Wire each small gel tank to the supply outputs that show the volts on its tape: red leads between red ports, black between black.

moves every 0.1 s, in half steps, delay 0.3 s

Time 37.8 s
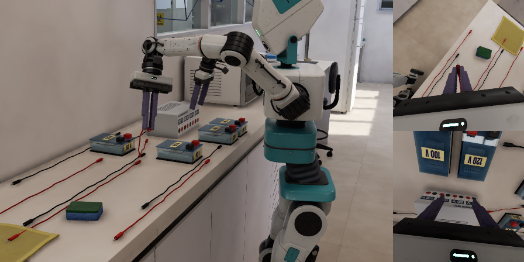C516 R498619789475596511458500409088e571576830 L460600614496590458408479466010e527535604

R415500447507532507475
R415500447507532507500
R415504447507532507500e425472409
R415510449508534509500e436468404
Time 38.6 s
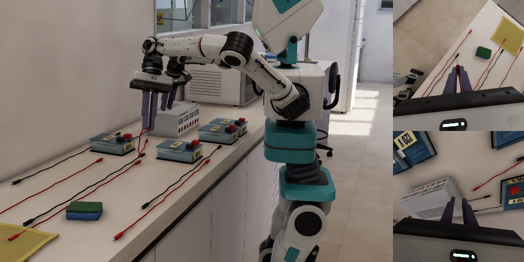C516 R463619765480592534419504441023e532565797 L460600614496590458408479466010e527535604

R451570493507532507500
R463572501507528507500
R476560506505520506500
R485542508504514504500
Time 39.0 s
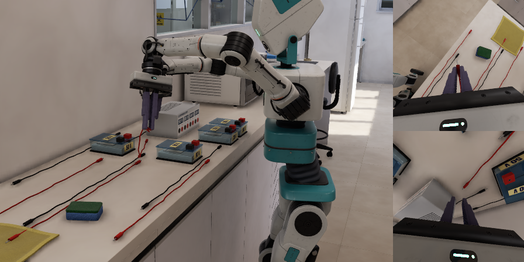C516 R449629759486589544407503464023e521570775 L460600614496590458408479466010e527535604

R491524505
R496510501
R499504501499500501500
hold
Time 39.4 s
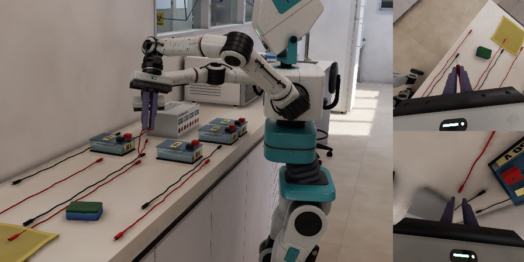C516 R444640760490587549402500479023e518578761 L460600614496590458408479466010e527535604

R500500500500500500500
R500500500
hold
hold
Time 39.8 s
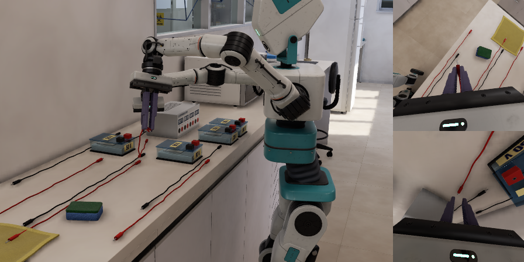C516 R444641760489587549402500479023e518579761 L460600614496590458408479466010e527535604

hold
hold
L501498499
L504498499
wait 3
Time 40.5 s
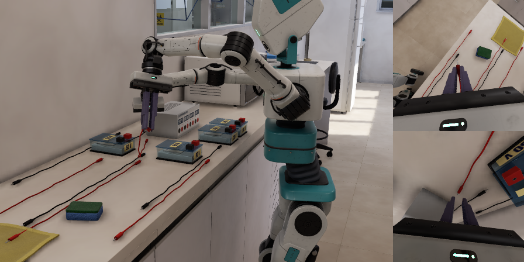C516 R444641760489587549402500479023e518579761 L460600614496590458408479466010e527535603

R499518499
R499536496
R499542496
R497542497
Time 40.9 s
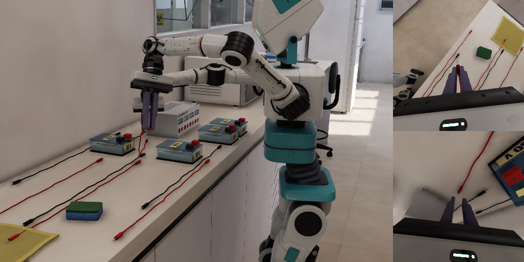C516 R444641760489587549402500479023e518579761 L461600614496590458408479466010e528535603

R499540499
R500534500
R500518500
hold
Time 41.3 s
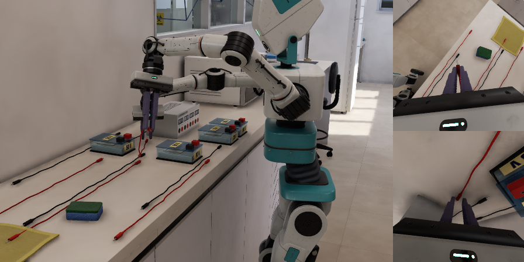C516 R444651759489587549402500479023e518584759 L461600614496590458408479466010e528535603

R500506500500500500477
hold
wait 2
R499506499
hold
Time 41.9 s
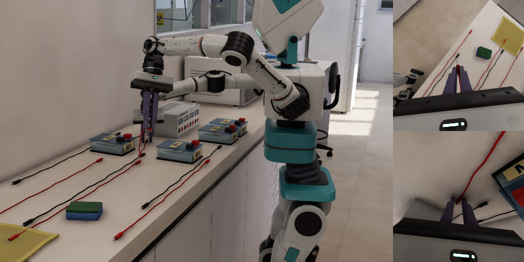C516 R444653760489586549402500479023e518586758 L461600614496590458408479466010e528535603

hold
hold
hold
hold
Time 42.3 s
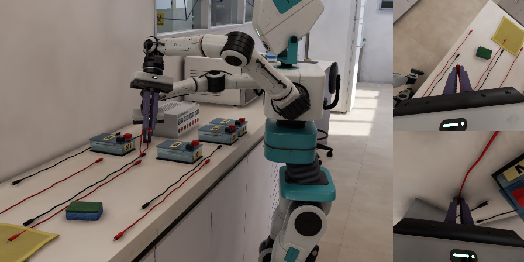C516 R444653760489586549402500479010e518586758 L461600614496590458408479466010e528535603

R501488492 L502498487499502501500
R503468482 L507494472494506502500
R509440471 L515490457493508504500
R515424463497500500500 L520488447491510505500
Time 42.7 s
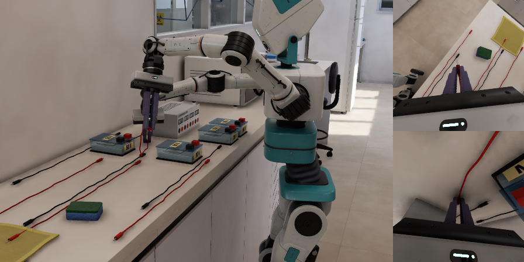C516 R444653760489586549402500479010e518586758 L461600614496590458408479466010e527535603

R518422457487504501500 L525488438490512504500
R523428456476508503500 L530488431488514505500
R528432456470510502500 L535490431487514506500
R533432455467512502500 L541492435485514508500
